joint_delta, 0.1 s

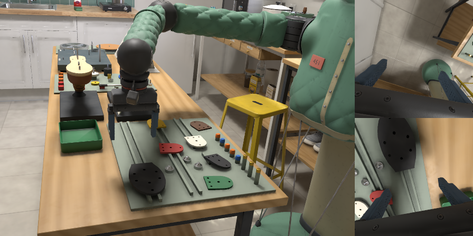R joints 95 23 -97 87 -85 85 -17, 849 6 906, 0 -1 -100, 99 -17 0, 100. L joints 4 110 11 114 114 -95 26, 564 563 1156, 0 0 -100, 0 -100 0, 110. Torso joints 569. Base. Camera 1142 788 1306, -44 -81 -39, -89 45 7

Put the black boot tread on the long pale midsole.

R483453498477487486524500 L501500500501500500501500 B500500500
